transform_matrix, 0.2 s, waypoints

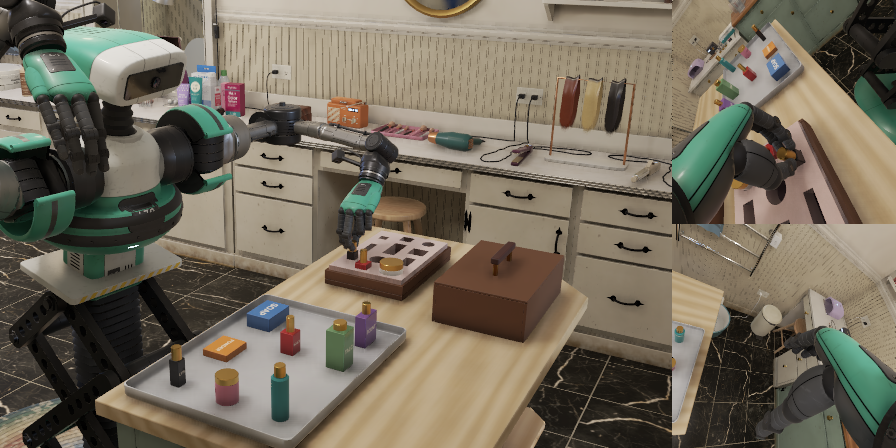R 464 -355 429, 0 0 -100, 98 -21 0, 96, tips 15 -12 123, 21 106 124, 4 106 125, -13 107 122, -28 104 102. L 368 367 81, 3 -4 -100, -17 98 -5, 11, tips 15 -34 124, 24 -57 124, 6 -62 126, -10 -43 56, -22 -42 51. Base. Camera 1370 -953 691, -59 74 -32, 78 63 1
right matrix: 0.209 0.978 0.001 0.464 0.978 -0.209 -0.001 -0.355 0.000 0.001 -1.000 0.429; gripper: 0.096; thumb: 0.015 -0.012 0.123; index: 0.021 0.106 0.124; middle: 0.004 0.106 0.125; ring: -0.013 0.107 0.122; little: -0.028 0.104 0.102
left matrix: -0.985 -0.167 0.034 0.368 -0.168 0.985 -0.042 0.367 -0.026 -0.047 -0.999 0.081; gripper: 0.011; thumb: 0.015 -0.034 0.124; index: 0.024 -0.057 0.124; middle: 0.006 -0.062 0.126; ring: -0.010 -0.043 0.056; little: -0.022 -0.042 0.051
base: 0.000 0.000 0.000

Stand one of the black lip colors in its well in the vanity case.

left matrix: -0.985 -0.167 0.034 0.368 -0.168 0.985 -0.042 0.366 -0.027 -0.047 -0.999 0.082; gripper: 0.016; thumb: 0.014 -0.031 0.124; index: 0.024 -0.061 0.124; middle: 0.006 -0.066 0.126; ring: -0.011 -0.042 0.056; little: -0.021 -0.041 0.052
